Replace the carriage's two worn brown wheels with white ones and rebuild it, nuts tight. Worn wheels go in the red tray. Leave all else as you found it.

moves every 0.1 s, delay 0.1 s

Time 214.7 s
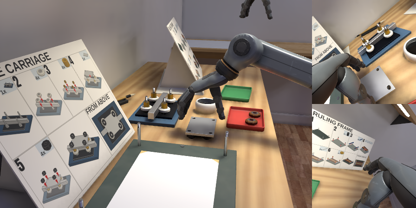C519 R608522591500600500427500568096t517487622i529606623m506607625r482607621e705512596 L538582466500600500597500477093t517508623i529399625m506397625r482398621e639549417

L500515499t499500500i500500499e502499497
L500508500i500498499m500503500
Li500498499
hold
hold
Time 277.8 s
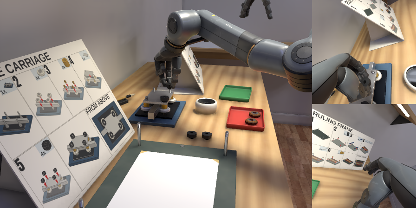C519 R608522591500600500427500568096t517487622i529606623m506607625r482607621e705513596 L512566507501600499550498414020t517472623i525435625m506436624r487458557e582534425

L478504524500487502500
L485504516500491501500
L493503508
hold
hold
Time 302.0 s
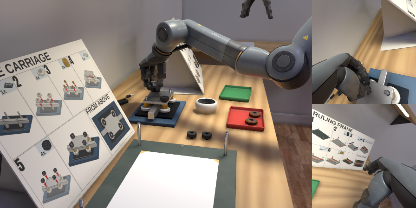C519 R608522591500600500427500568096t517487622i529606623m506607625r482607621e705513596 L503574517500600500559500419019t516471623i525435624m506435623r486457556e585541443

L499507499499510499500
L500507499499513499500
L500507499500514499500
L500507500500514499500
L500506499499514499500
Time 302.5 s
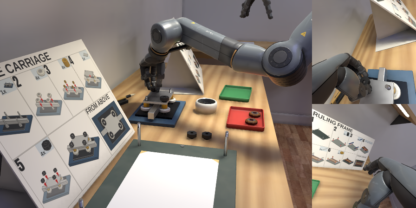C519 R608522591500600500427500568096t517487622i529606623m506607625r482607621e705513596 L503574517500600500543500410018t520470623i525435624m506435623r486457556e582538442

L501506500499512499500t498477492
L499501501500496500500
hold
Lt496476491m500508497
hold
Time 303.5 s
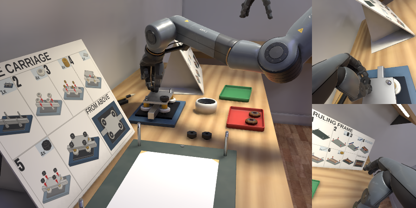C519 R608522591500600500427500568096t517487622i529606623m506607625r482607621e705513596 L503574517499600500527500404018t520470623i525434624m506436623r486457556e578535441

L500501501t497470487
hold
hold
L499501501500506499500
L499501501500509499500
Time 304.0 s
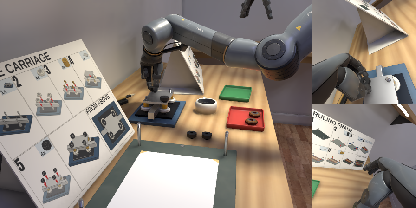C519 R608522591500600500427500568096t517487622i529606623m506607625r482607621e705513596 L503574517499600500520500402018t518470623i525435624m506436623r486457556e577535442

L499501501500507500500
hold
L500501501
hold
L500500500500500500500
hold
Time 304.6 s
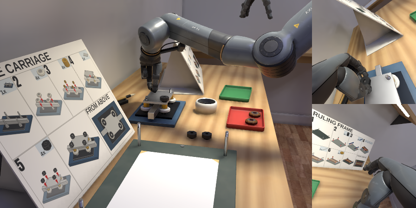C519 R608522591500600500427500568096t517487622i529606623m506607625r482607621e705513596 L503574517500600501513501401018t519470623i525434624m506436623r486457556e576533443

Lt497471487i499517494
hold
Lt497475490i499515495m500509496
L500501501t498489497i500506499m500504499
Lt500501500i500499500m500499500
L500501501
L500502501499502500500t499501500i500498500m500498500
Lt499501500i500498500m500498500
L500500500500500500500t499504500i500495500m500495500r500500501
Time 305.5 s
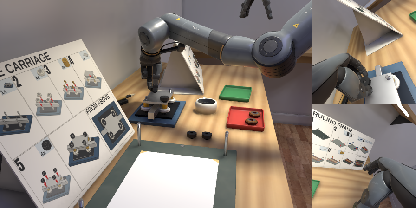C519 R608522591500600500427500568096t517487622i529606623m506607625r482607621e705513596 L503574517499600500512500401023t519473623i525432624m506434623r486457556e576533443

Lt498510500i501492500m500490501r500501505
Lt498510500i501494500m500492501r500503506
L500496500r500502507
L501491499500501500500t499504500r500501505
L506487487500503500500t499500500r500500504
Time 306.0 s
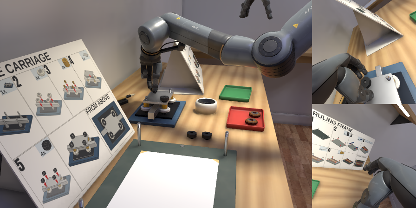C519 R608522591500600500427500568096t517487622i529606623m506607625r482607621e705513596 L503573517500600500512500401042t517483623i526425624m506425624r487460563e576533443

L512485472500505500500t500498500
L518489460500507499500
L521494454500508499500
L522498451500508499500
L522500451500508499500
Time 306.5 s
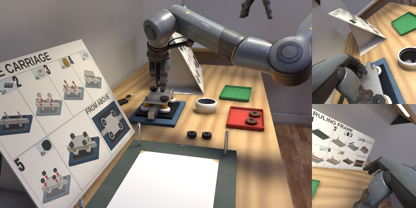C519 R608522591500600500427500568096t517487622i529606623m506607625r482607621e705513596 L512567496499600500500500400041t517482623i526425624m506425624r487460566e583534425

L521500452500508499500
L521500452500508499500
L522501451500508499500
L522503451500508499500e523499475
L520510455500508499500
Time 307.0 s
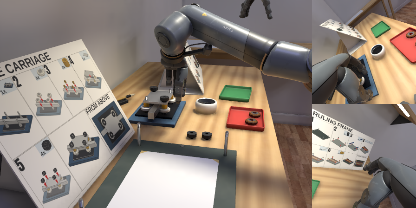C519 R608522591500600500427500568096t517487622i529606623m506607625r482607621e705513596 L522568472499600501487500401041t517482623i526425624m506425624r487460566e592534410

L518518460499508499500
L512523472499507499500
L506525485500505499500
L503518494
L501507498
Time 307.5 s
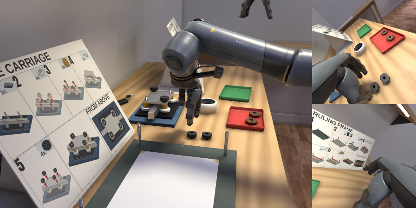C519 R608522591500600500427500568096t517487622i529606623m506607625r482607621e705513596 L529579456500600501475501403041t517482623i526425624m506425624r487460566e602534403

hold
hold
hold
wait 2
L499499500
hold
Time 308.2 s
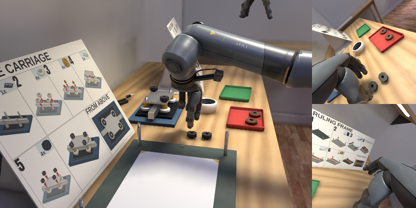C519 R608522591500600500427500568096t517487622i529606623m506607625r482607621e705513596 L529579456500600500475500403041t517482623i526425624m506425624r487460566e602534403

hold
L501512499t500499500i500501500m500502500
L502522498t500497500
L502523498t501486498i499506499m500506498r500500499
L501518499t500499500i500501500m500501500r500500501
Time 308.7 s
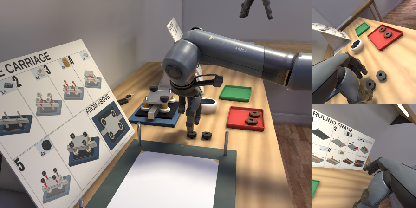C519 R608522591500600500427500568096t517487622i529606623m506607625r482607621e705513596 L529585455500600500475500403037t517480623i526426624m506426624r487460566e602536404

L500509500t501489498i500506499m500506499r500500499
Lt499505501i500499501m500499501r500500501
L501500500
hold
L500500500
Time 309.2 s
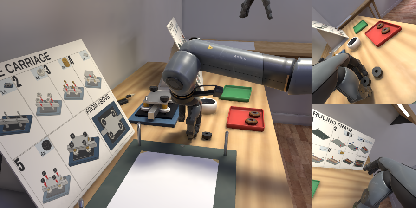C519 R608522591500600500427500568096t517487622i529606623m506607625r482607621e705513596 L529588455500600500475500403031t517476623i526428625m506429624r487460566e603536404

hold
Lt500495500i499506500m500505500
hold
Lt500495500i499506500m500505500
Lt500496500i500504499m500504500
Lm500501499
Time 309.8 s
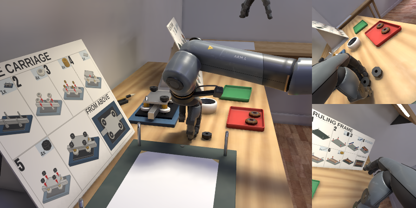C519 R608522591500600500427500568096t517487622i529606623m506607625r482607621e705513596 L529588455500600500475500403024t517474623i525433625m506433624r487460567e603536404

Lt501492498i500505499m500503499r500500498
Lt502487496i500506498m500505498r500500497
hold
L500495500t501488497i499508498m500507498r500500497
L500486500t501488497r500500497
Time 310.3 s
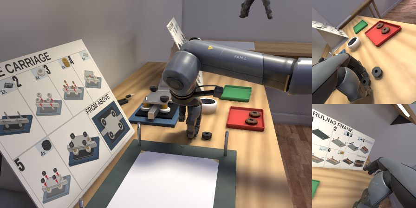C519 R608522591500600500427500568096t517487622i529606623m506607625r482607621e705513596 L529588455500600500475500403020t517471623i525435624m506434624r487460564e603536404

L498474502500495500500r500500497
L495462506500486500500t501487497r500500497
L489459515500479500500r500500497
L479465525500476500500t501486496
L471476534500476500500r500499498
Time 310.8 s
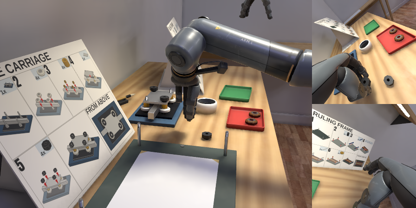C519 R608522591500600500427500568096t517487622i529606623m506607625r482607621e705513596 L526571460500600500498500400020t517472623i525436625m506435624r487460559e602535404

L467488539500476500500
L465496541500475500500e480508529
L465499541500475501500i499508498r500499499
L467500539500476501500
L470501536500478501500
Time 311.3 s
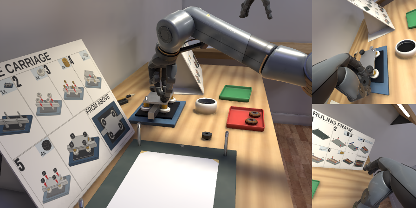C519 R608522591500600500427500568096t517487622i529606623m506607625r482607621e705513596 L508566481501600500543500410020t516471623i525436625m506434624r487458557e590538419

L474503531500482502500
L481505523499487502500
L489505513499492501500
L496502505
hold
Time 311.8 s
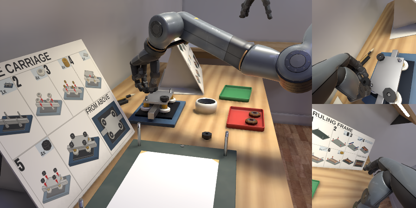C519 R608522591500600500427500568096t517487622i529606623m506607625r482607621e705513596 L497567494501600500565499424020t516471623i525436625m506434624r487458557e585538429

L501500500501500501500
hold
hold
L500505500
L500510500
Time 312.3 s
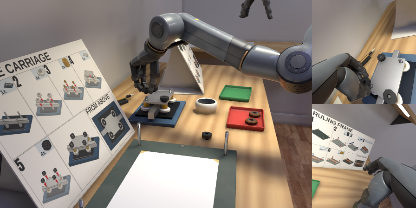C519 R608522591500600500427500568096t517487622i529606623m506607625r482607621e705513596 L497568494500600501565501424020t516471623i525436625m506434624r487458557e586539429

L500511499
L500510499499501500500
L501506499499506500500
L500502500500512500500
L500501499500522499500
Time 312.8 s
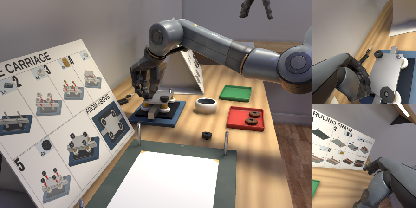C519 R608522591500600500427500568096t517487622i529606623m506607625r482607621e705513596 L497572494500600500562500422020t516471623i525436625m506434624r487458557e586539429

L500501498500532499500
L499502498500536499500
L499501498500537499500
L499501498500537500500
L499501498500536500500
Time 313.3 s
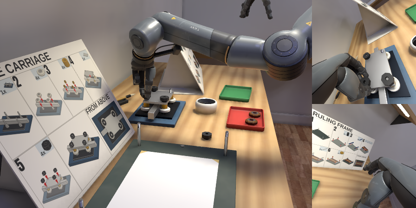C519 R608522591500600500427500568096t517487622i529606623m506607625r482607621e705513596 L497572494500600500510500400020t517471623i525436625m506435624r487458557e575530431

L499501498499536499500
L499501498499534499500
L499501498499521500500
L499501498500508500500
hold
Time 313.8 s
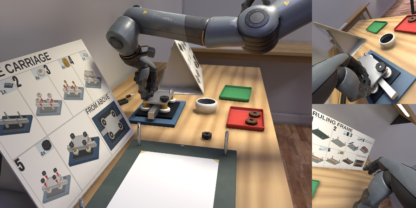C519 R608522592500600500427500568096t517487622i529606623m506607625r482607621e705513596 L497572494500600500453500412020t517471623i525435625m506435624r487458557e564518443

L499501498499500500500
Lt501490498i500506498m500506498r500499499
L500500499t500497499i500502499m500502499r500499500
L500499500499499500500t500501500i500499500m500499500r500501500
L499499500t500501500i500499500m500499500r500501501
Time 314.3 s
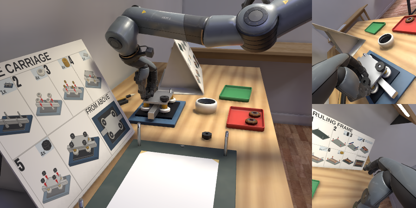C519 R608522591500600500427500568096t517487622i529606623m506607625r482607621e705513596 L497572494500600500451500413021t517472623i525435625m506434624r486457557e564518444

L500499500500497500500t500502500i500499500m500498500
L500499501500486500500t500503500i500498500m500498500
L500499500500477500500t500503500i500497500m500497500
L500500494501483500500m500498500
L501500488
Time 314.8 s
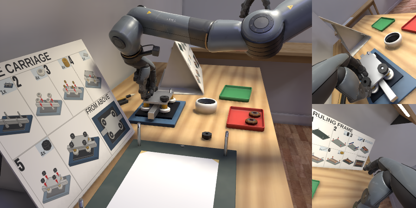C519 R608522591500600500427500568096t517487622i529606623m506607625r482607621e705513596 L497572494500600500472500404028t517475623i526431625m506430625r487458557e568523437

L511500485500499500500
L521501487m500504499
L518501509i500502500m500508498
L506501530m500509498
R499500500 L491501525i500499500m500503499r500500502
